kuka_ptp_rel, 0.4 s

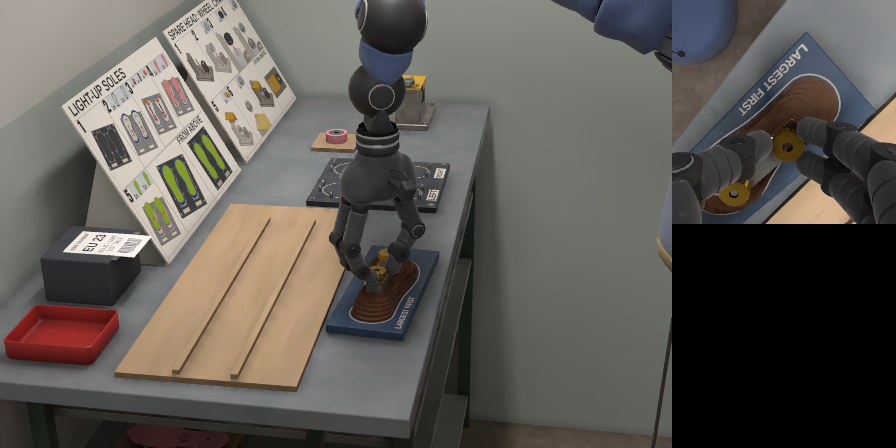R joints 117 35 -112 127 -72 13 162, 600 -132 77, 0 0 -100, 95 30 0, 19, tips 0 -21 177, 15 20 178, -15 21 178. Torso joints 597. Camera 870 1295 789, -13 -90 -41, -99 16 -3

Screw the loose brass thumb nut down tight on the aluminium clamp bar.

PTP_REL {A1 1.57, A2 -0.15, A3 -1.70, A4 -0.03, A5 1.33, A6 0.66, A7 -36.08}
GRIP(26.5)
SET_thumb({thumb_x 0.0, thumb_y -4.4, thumb_z 0.2})
SET_index({index_x 0.0, index_y 2.8, index_z 0.1})
SET_middle({middle_x 0.0, middle_y 1.3, middle_z 0.1})
SET_torso({t1 -1.6})
